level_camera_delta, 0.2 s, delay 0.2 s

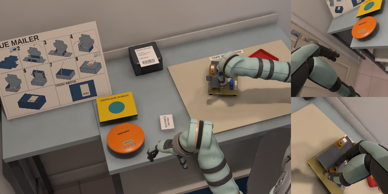R 194 1155 1182, 0 100 0, -6 0 100, 10, tips 13 23 105, 14 54 105, 6 37 59. L -16 1028 740, 0 100 0, 92 0 -40, 81, tips 13 10 103, 18 -89 104, 3 -89 105. Base. Camera 1222, -6 71 70, 100 8 0

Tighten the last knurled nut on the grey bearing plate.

R500500500500500500490t491509500i509491500m500500500 L500500500500500500500 B500500500
